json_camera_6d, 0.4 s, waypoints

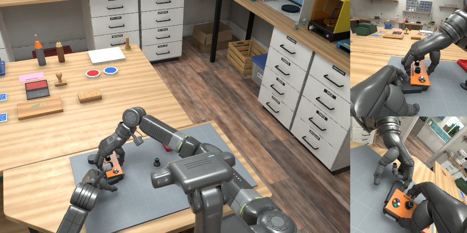R -240 186 1271, -3 79 61, -92 22 -32, 51, tips 16 15 124, 24 81 125, 6 81 125, -10 43 56, -22 42 51. L -242 238 1213, 44 32 84, 68 49 -55, 40, tips 15 -9 124, 15 -85 126, 6 -44 74, -10 -40 66, -21 -39 60. Base. Camera 1841, 3 -79 -61
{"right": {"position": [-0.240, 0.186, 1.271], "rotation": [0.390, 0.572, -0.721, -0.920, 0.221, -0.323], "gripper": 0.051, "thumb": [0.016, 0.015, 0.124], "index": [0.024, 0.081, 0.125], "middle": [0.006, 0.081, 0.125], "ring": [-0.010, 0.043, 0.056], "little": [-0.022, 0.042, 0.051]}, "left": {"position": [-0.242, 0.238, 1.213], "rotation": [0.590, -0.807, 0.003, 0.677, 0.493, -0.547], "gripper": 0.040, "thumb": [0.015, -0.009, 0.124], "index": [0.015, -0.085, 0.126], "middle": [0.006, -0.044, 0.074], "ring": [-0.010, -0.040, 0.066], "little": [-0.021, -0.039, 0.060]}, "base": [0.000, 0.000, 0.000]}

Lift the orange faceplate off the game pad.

{"right": {"position": [-0.241, 0.181, 1.268], "rotation": [0.388, 0.574, -0.721, -0.921, 0.218, -0.323], "gripper": 0.036, "thumb": [0.021, 0.067, 0.103], "index": [0.022, 0.053, 0.119], "middle": [0.005, 0.053, 0.116], "ring": [-0.010, 0.043, 0.056], "little": [-0.021, 0.041, 0.052]}, "left": {"position": [-0.241, 0.246, 1.218], "rotation": [0.580, -0.814, 0.026, 0.680, 0.467, -0.566], "gripper": 0.038, "thumb": [0.015, -0.010, 0.124], "index": [0.012, -0.080, 0.125], "middle": [0.006, -0.044, 0.074], "ring": [-0.010, -0.041, 0.066], "little": [-0.021, -0.039, 0.060]}, "base": [0.000, 0.000, 0.000]}
